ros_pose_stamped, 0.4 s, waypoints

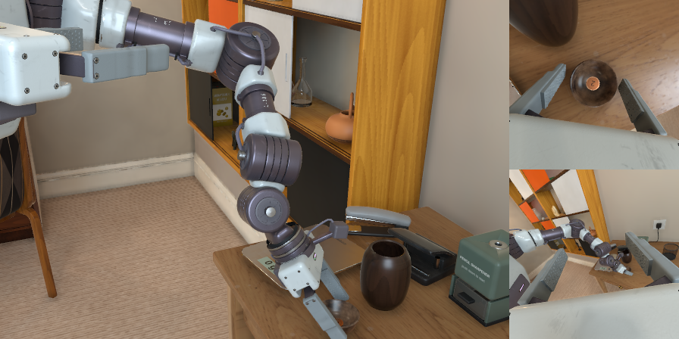R 424 -74 496, 19 98 -7, 98 -20 -6, 104. L 602 225 24, 56 11 -82, 19 -98 0, 94. Camera 737 -490 582, -34 86 -38, 93 37 0
right_pose: {position: {x: 0.4243, y: -0.0744, z: 0.4961}, orientation: {x: -0.578, y: -0.449, z: -0.514, w: 0.447}}
right_gripper: {position: 0.1040}
left_pose: {position: {x: 0.6016, y: 0.2252, z: 0.0242}, orientation: {x: -0.949, y: -0.090, z: -0.300, w: 0.029}}
left_gripper: {position: 0.0940}

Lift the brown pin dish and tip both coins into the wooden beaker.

right_pose: {position: {x: 0.4243, y: -0.0744, z: 0.4961}, orientation: {x: -0.578, y: -0.449, z: -0.515, w: 0.447}}
left_pose: {position: {x: 0.6015, y: 0.2245, z: 0.0244}, orientation: {x: -0.950, y: -0.086, z: -0.300, w: 0.028}}
left_gripper: {position: 0.0540}
